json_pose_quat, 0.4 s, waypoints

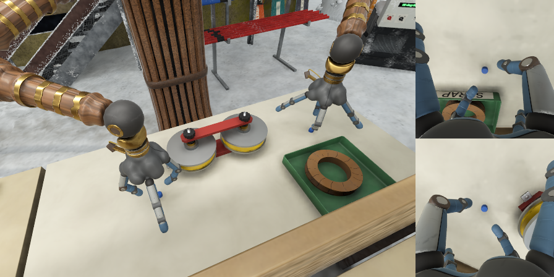R 638 -257 61, 0 0 -100, 1 100 0, 70, tips 0 -52 179, 146 0 157, 0 38 170, -146 0 158. L 594 394 60, 0 0 -100, -71 70 0, 70, tips 0 52 179, 145 0 158, 0 -38 170, -146 0 158. Base. Camera 1024 -192 627, -66 21 -73, 36 93 -6
{"right": {"position": [0.638, -0.257, 0.061], "rotation": [0.001, -0.005, -1.000, 0.002], "gripper": 0.070, "thumb": [0.000, -0.052, 0.179], "index": [0.146, 0.000, 0.157], "middle": [0.000, 0.038, 0.170], "ring": [-0.146, 0.000, 0.158]}, "left": {"position": [0.594, 0.394, 0.060], "rotation": [0.000, 0.384, -0.923, -0.001], "gripper": 0.070, "thumb": [0.000, 0.052, 0.179], "index": [0.145, 0.000, 0.158], "middle": [0.000, -0.038, 0.170], "ring": [-0.146, 0.000, 0.158]}, "base": [0.000, 0.000, 0.000]}

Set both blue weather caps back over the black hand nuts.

{"right": {"position": [0.638, -0.257, 0.050], "gripper": 0.041, "thumb": [0.000, -0.034, 0.163], "middle": [0.000, 0.026, 0.163], "ring": [-0.147, 0.000, 0.157]}, "left": {"position": [0.594, 0.392, 0.050], "rotation": [-0.002, 0.384, -0.923, -0.001], "gripper": 0.039, "thumb": [0.000, 0.031, 0.163], "index": [0.146, 0.000, 0.157], "middle": [0.000, -0.025, 0.163], "ring": [-0.146, 0.000, 0.157]}}
